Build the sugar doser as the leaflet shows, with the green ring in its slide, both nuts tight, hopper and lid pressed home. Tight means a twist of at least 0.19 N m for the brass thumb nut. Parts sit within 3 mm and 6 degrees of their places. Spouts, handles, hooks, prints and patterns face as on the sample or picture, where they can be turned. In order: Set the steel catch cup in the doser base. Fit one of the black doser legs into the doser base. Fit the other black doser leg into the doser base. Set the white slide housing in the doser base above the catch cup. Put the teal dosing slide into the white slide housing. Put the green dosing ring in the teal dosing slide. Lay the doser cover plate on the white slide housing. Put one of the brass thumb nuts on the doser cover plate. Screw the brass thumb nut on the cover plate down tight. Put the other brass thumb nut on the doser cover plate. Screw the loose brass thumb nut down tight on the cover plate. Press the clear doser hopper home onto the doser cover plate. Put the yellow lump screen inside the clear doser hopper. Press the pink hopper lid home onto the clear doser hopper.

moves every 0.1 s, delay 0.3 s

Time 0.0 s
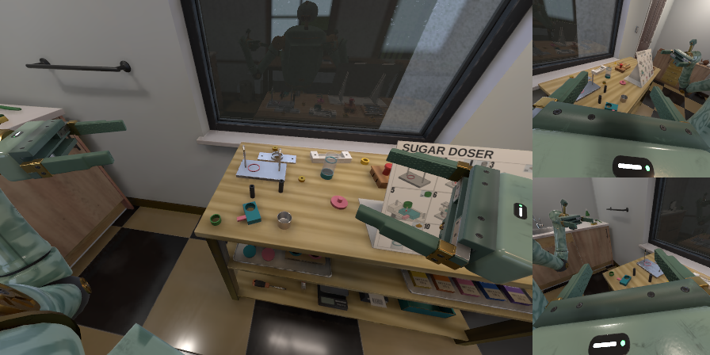C541 R534539295424507564563483576110e601595228 L431539321592507537538500407110e397599272

hold
R500499499
R498498498501499500500
R496496497502497500500e502498501
R493493494503495501500e504496501 L500499499
R492490492504494502500e505495501
R490488490505493502500e506494501
R489486488506491503500e507493501
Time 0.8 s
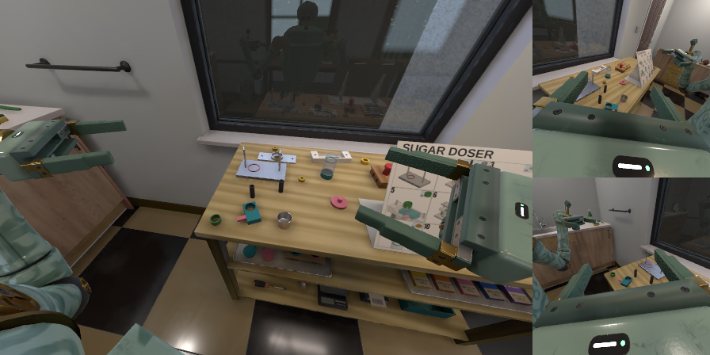C541 R533538294422506562560481578110e601595228 L431539322592508537538500407110e397599272

R488483486506490505500e508491501
R488480485507489506500e510490502
R489478483507489507500e510488502
R491475482506489509500e511488501
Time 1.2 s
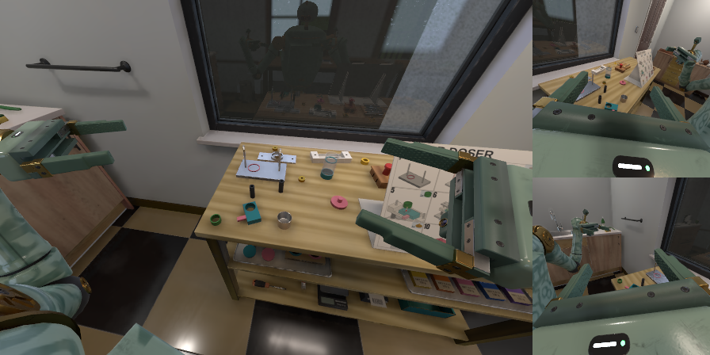C541 R528532290415498552552478583110e604592229 L431539321592508537538500407110e397599272

R493472483505489511500e512486501
R497471485504490513500e512485500
R501469489503492514500e512485499
R505468494501495516500e512483499
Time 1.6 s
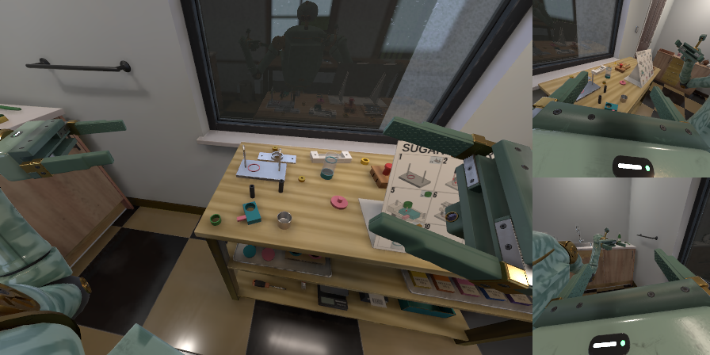C541 R523522282409484537540475588110e609587230 L431539321592507537538500407110e397599273

R509468499498497517500e513482498
R514470506495500518500e512482498
R518472514493503518500e512482497
R522476522491507517500e511480496
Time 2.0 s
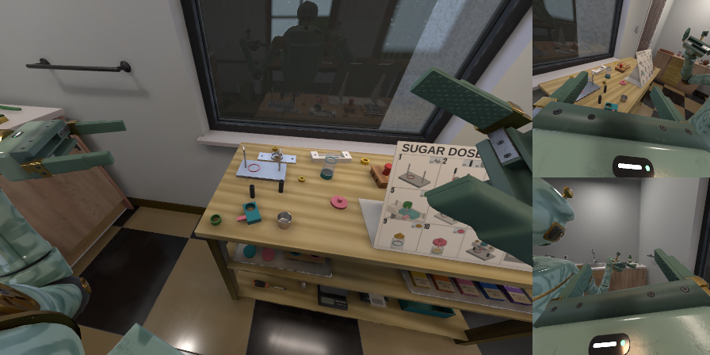C541 R524509279411463527536482592110e614579230 L431539321592507537538500407110e397599272

R527482530487510516500
R531490536484514515500e511480493
R534499541482517513500e511479492
R537510544480519509500e510479491
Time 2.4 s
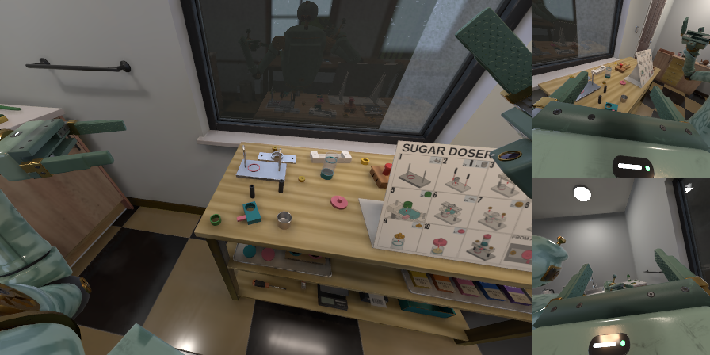C541 R533498286425446539544503590110e620571228 L431539321592507537538500407110e397599273

R540518542478521507500e509479489
R542528540475522504500e509479488
R544537534474522501500e508480487
R545545527473522498500e507481487
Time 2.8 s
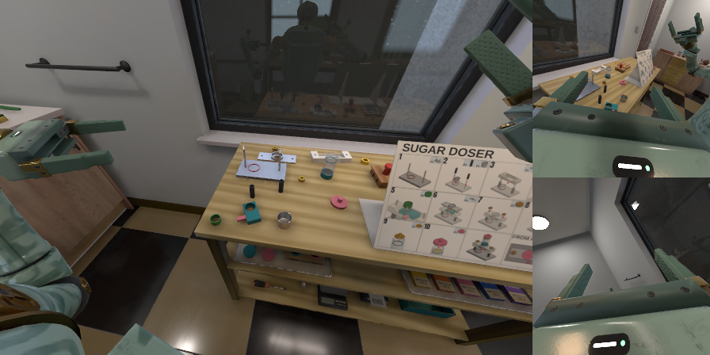C541 R549499305449450570562535570110e625561225 L431539321592508537538500407110e397599273

R546550518471521496500e506481487
R545552508470519494500e506482486
R543554499470517493500e505484485
R540553491470515493500e503485487
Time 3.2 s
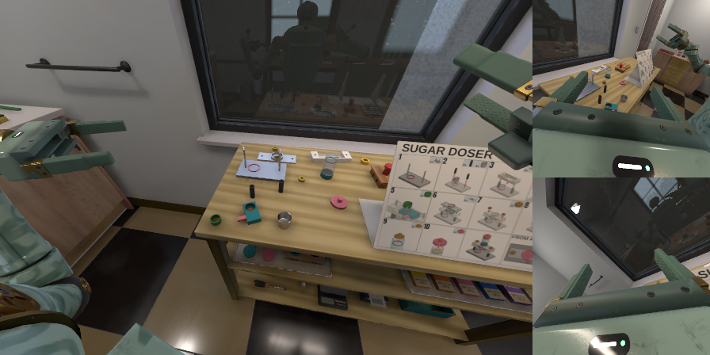C541 R568516319478483596579554528110e628553219 L431539321592507537538500407110e397599272

R537550483470513492500e504487486
R533546476471510492500
R529542472472507493500
R524537469473505494500
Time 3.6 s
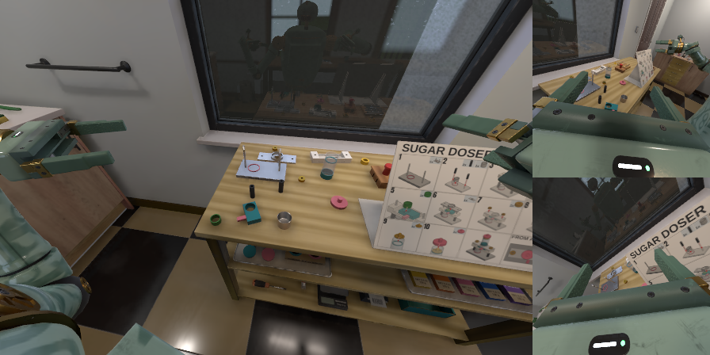C541 R587540318504528596586547483110e630547213 L431539321592507537538500407110e397599273

R520531468475503495500
R517526469478502496500
R514522470480501496500
R511517472483500497500
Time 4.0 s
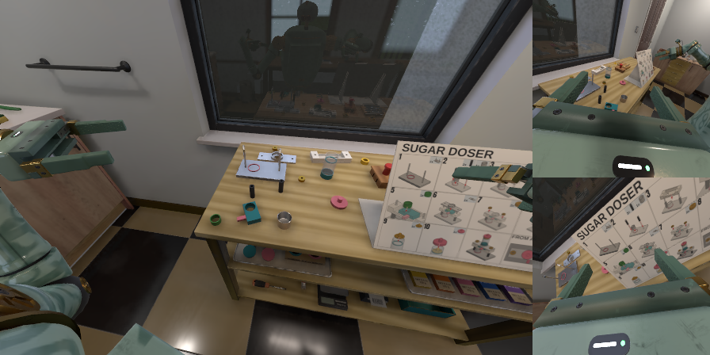C541 R600557305518562576587526459110e631542207 L431539321592507537538500407110e397599273

R508513475485499498500
R506511479487498499500
R504508484490499499500
R503505488493499499500
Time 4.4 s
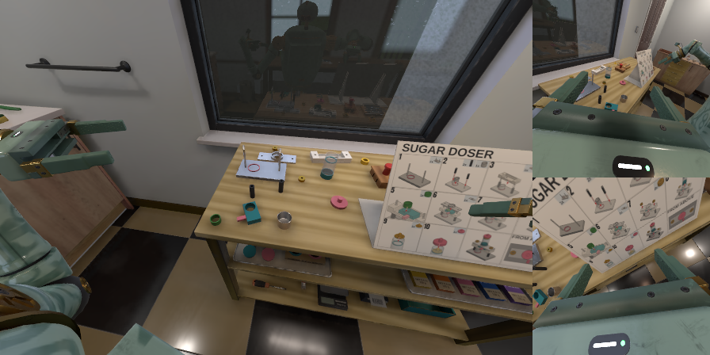C541 R606566293522580556588508453110e631540203 L431539321592507537538500407110e397599273

R502503492496499500500
R501501496498500500500
hold
hold
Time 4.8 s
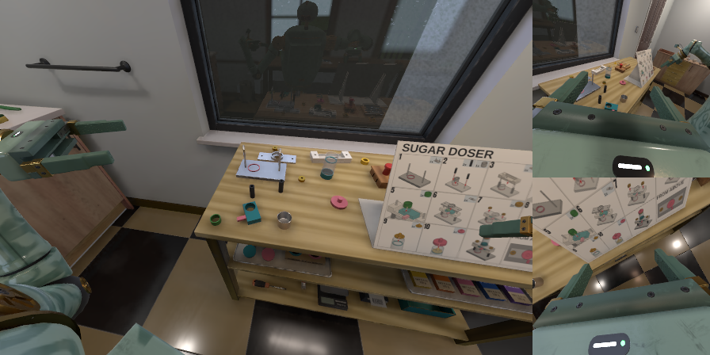C541 R608569286523586545589501454110e631539200 L431539321592508537538500407110e397599272

hold
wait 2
L501498500
L504495500501502501500
L508492500501503501500e494493505
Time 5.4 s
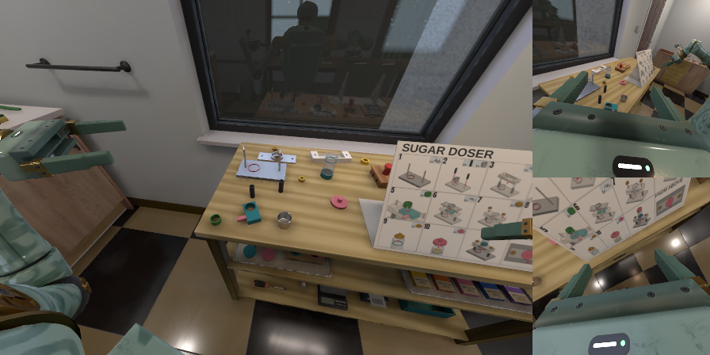C541 R608569285523587544589500454110e631539200 L431539321592508537538500407110e397599273

L512490500501504502500e491491505
L515487500502505502500e490488508
L518485500502506502500e488485510
L521484498501507503500e487482511
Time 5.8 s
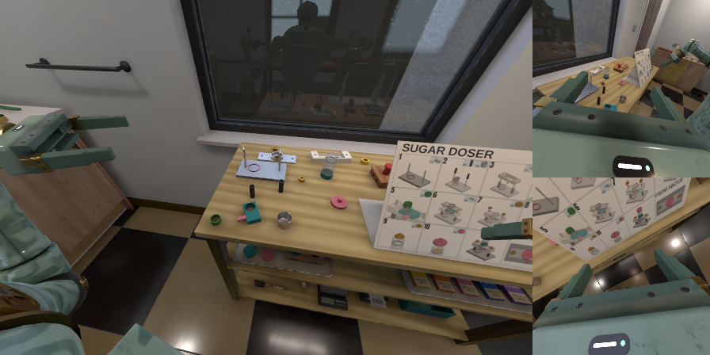C541 R608569285523587544589500454110e631539200 L434536322593508535535501406110e395597274

L525483497500508503500e485478512
L528482495500509503500e484475513
L530483494498509504500e484472513
L532485492496509504500e483467512
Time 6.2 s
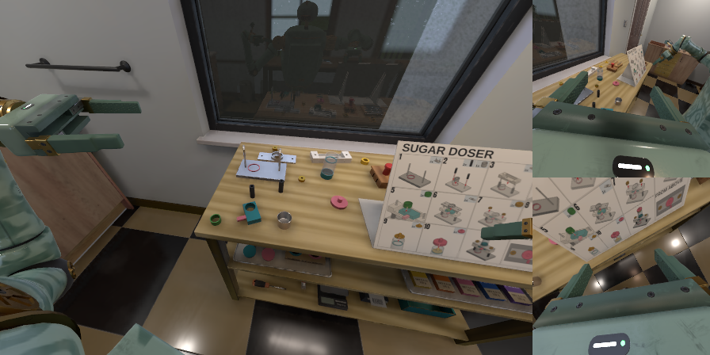C541 R608569285523587544589500454110e631539200 L442530321596512525525505403110e390591278

L533487491494508504500e482465510
Re500497499 L533490490492508504500e483461508
L533494491490506505500e484458506
L532498492487504505500e485455503
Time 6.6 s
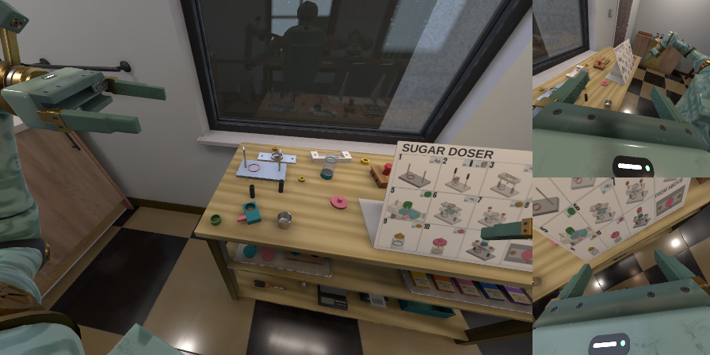C541 R608569285523587544589500454110e631539200 L456523319597519511511501401110e382578284

L530502494484501505500e485452499
L527506498481497505500e487449495
L522509504478493505500
L516512510476489504500
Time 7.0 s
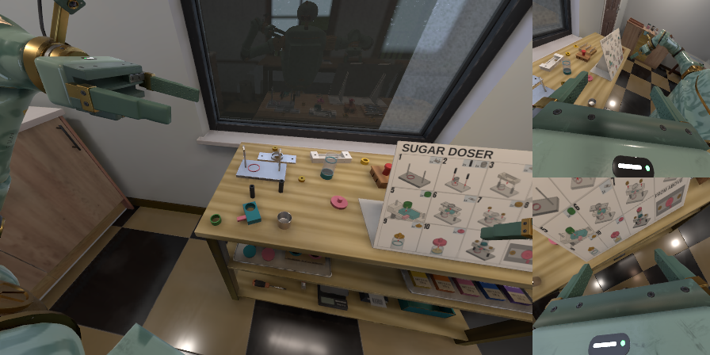C541 R608570286523587544589500454110e631538200 L471522315596528499504484401110e375559287

L509513518475483502500e494447481
L503511525473478497500e497450477
L498504528473476490500e499459476
L497497527476477485500e500474482
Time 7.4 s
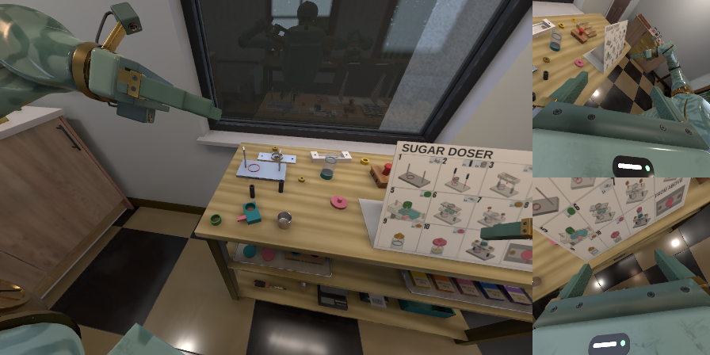C541 R608570286523587544589500454110e631538200 L479527318594534500518452414110e370535283

L497493526480479482500e500486489
L496493525482481481500e499496495
L495496525483482482500e499503500
L492500526484481485500e499506501
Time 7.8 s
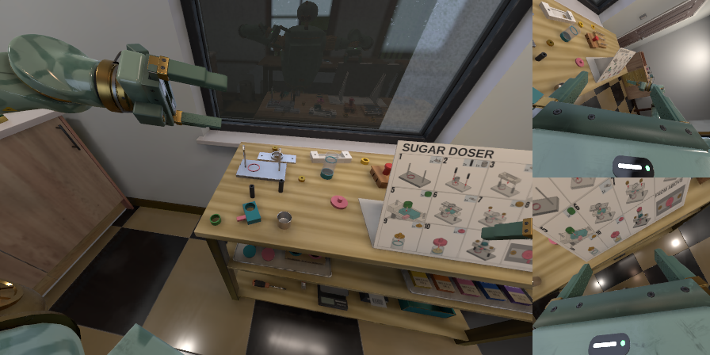C541 R608569285523587544589500454110e631538200 L478528330595523522531421448110e369518273

L487506528486480489500e498507500
L480512530489478495500
L469517532492475502500e497504495
L454518534496472510500e496501488
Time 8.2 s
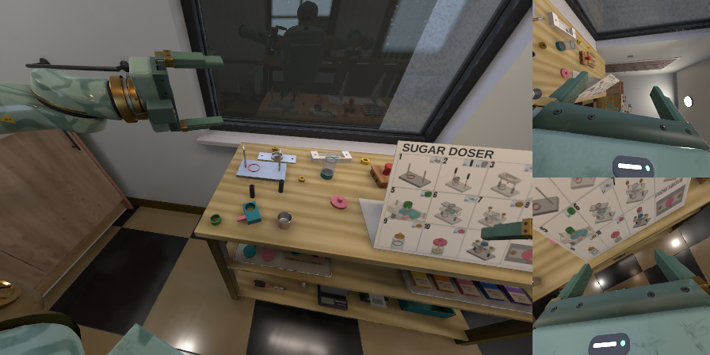C541 R608569285523587544589500454110e631538200 L475527341589508545520405477110e369518272

L438516531501471520500e495499481
L426512525503472527500e494499475
L421508514503475530500e494501472
L421508504500478530500e494505472
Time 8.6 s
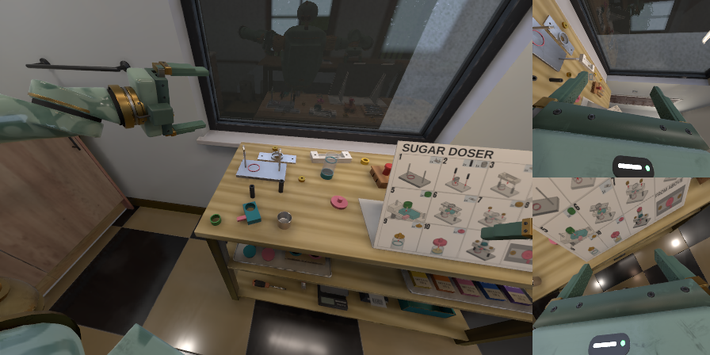C541 R608569285523587544589500454110e631538200 L458535356565520574534406496110e367520270

L424511496495481529500e494509474
L430515487491485526500e495512475
L436518480488489524500e496515476
L444519476486493521500e496517477
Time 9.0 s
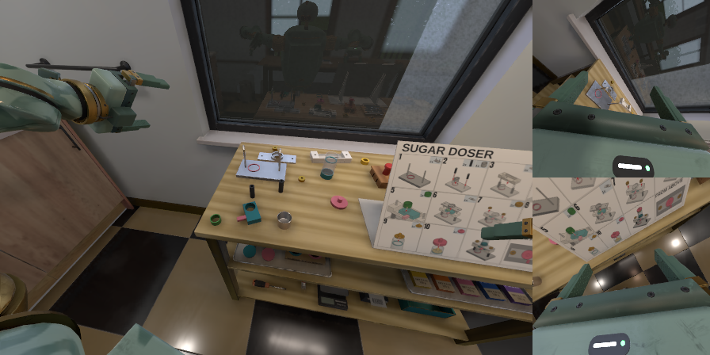C541 R608569285523587544589500454110e631538200 L425540360523538589570430512110e365520258

L452521473485496518500e498518480
L460523471484498515500e498519482
L468523471484501512500e499519485
L475522472484504510500e499519486
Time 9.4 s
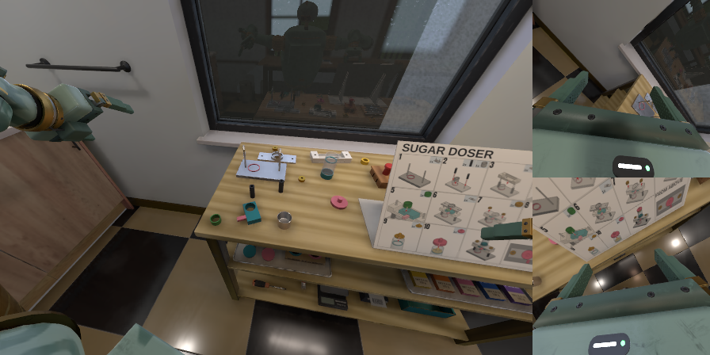C541 R608569285523587544589500454110e631538200 L399548351495558581586461533110e363526247

L480521473485506508500e501519490
L486519476487506506500e501518491
L490518479488507505500e501515493
L493516482490507504500e501514494
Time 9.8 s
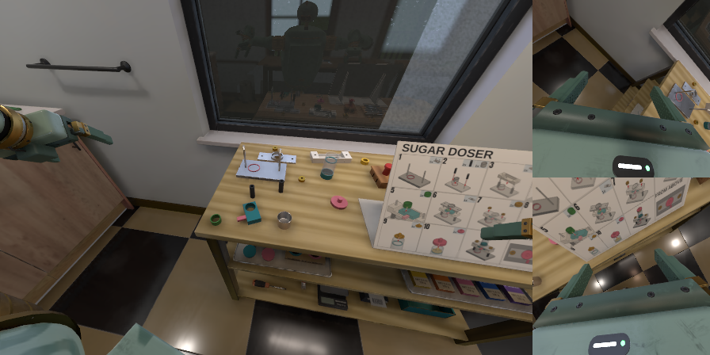C541 R608570286523587544589500454110e631538200 L387559338487574566593485535110e362535240

L495513484492507503500e502512496
L497510487493506502500e501510497
L498508491495505501500e501508498
L499505494496503500500e500505498
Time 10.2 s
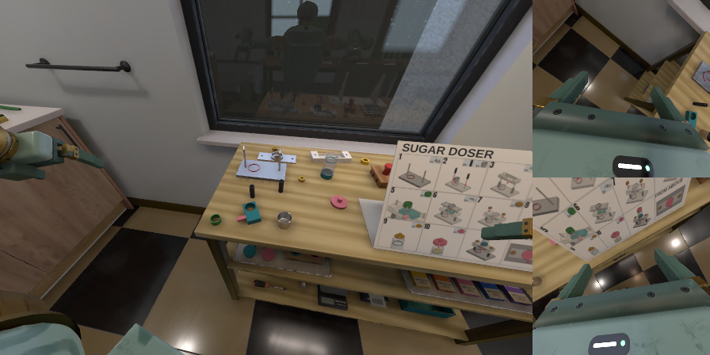C541 R608569285523587544589500454110e631538200 L383566329488583554597497526110e363542236

L500503496498502500500
hold
hold
hold
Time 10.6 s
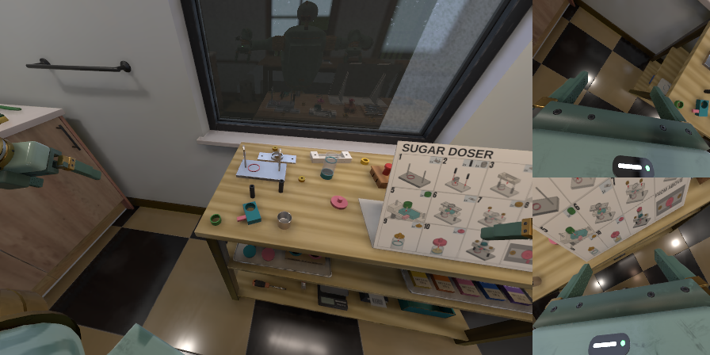C541 R608569285523587544589500454110e631538200 L382569325491587549598500519110e363546235

R500499499 L500499499
Re501502501 L500498499e500502501
R500498500e501506503 Le502505503
Re502510505 Le502508504
R500499500e502512506 Le502510504
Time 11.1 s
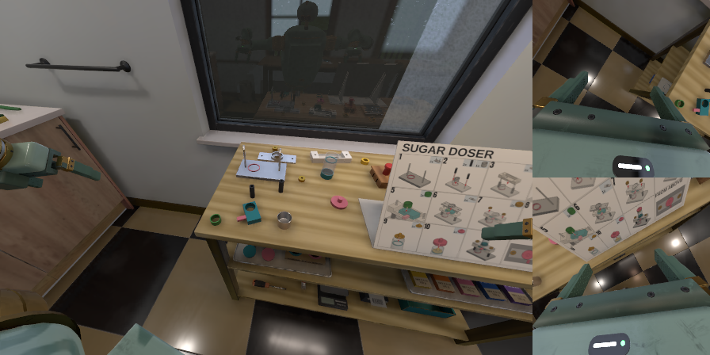C541 R608569285523587544589500454110e631538200 L382569325491587549598500518110e363546234

Re502513506 Le503509504
Re502512506 L500500499e503509504
R500500500e502511506 Le503508504
Re502509505 L500500500e502506503
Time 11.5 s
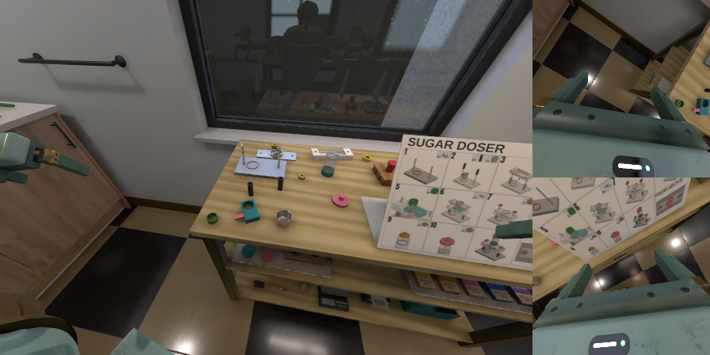C541 R607563282523587544589500454110e630536199 L381563322491587549598500518110e363543232

R499501499 Le501505501
hold
R500500500
hold
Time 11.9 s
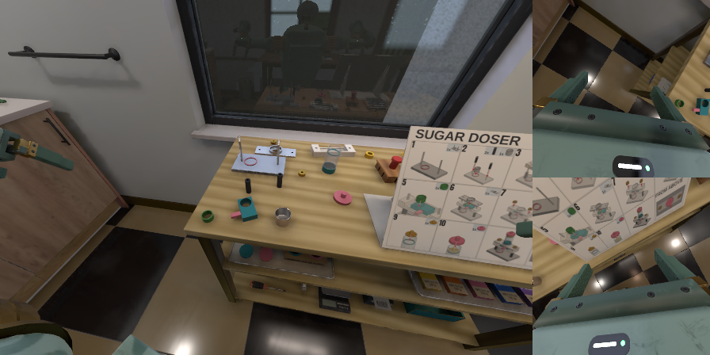C541 R606556279523587544589500454110e630534198 L380556319491587549598500518110e363540231

hold
hold
L509502503499504500460
L520505506499508500460
L531508510500511500465
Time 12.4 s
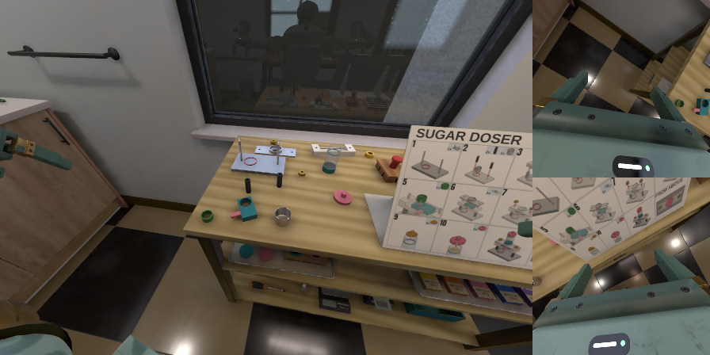C541 R606556279523587544589500454110e630535199 L380556319491587549598500519110e363541231

L539509513500514500500
L543511514499517500500e497502527
L545512515499518500500e498503532
L546511515499518500500e499501534
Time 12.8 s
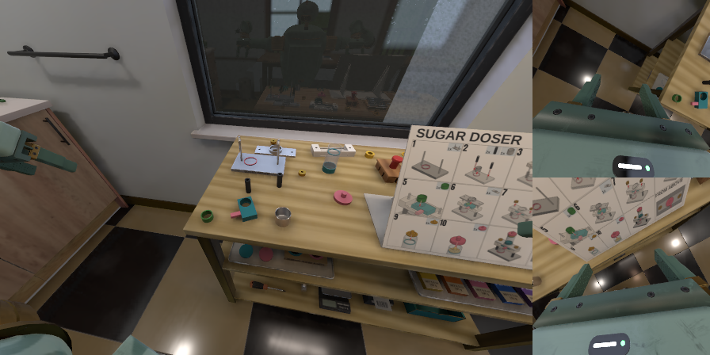C541 R606556279523587544589500454110e630535199 L388558322496587549600500508069e362540235

L547510513500518500500
R500500499 L548511512500518500500
L547512512499518500500
L547511511499518500500
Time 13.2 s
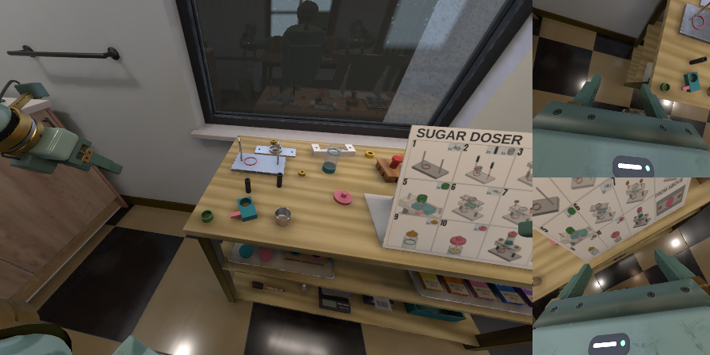C541 R606556279523587544589500454110e630535199 L407563328508588547598500482069e361540249

L548511509500518500500
L548512505500517500500
L548511502500518500500
L548511499500518500500
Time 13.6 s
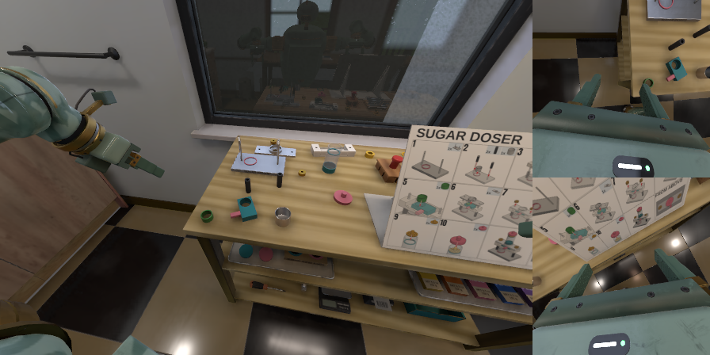C541 R606556279523587544589500454110e630535198 L428568334520589542590500456069e364538265

L547511496499517500500
L547512492499518500500
L547512490500518500500e522498533
L547511489500518500500
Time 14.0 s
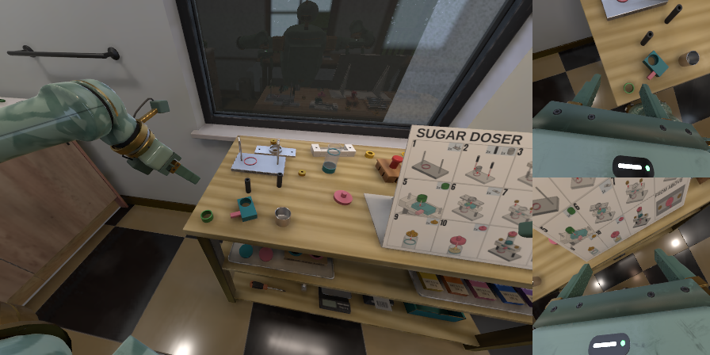C541 R606556279523587544589500454110e630535198 L449574335530589534575501434069e370537282

L547510488500518500500
L547511487500518500500
L546511487500517500500
L544510487500517500500
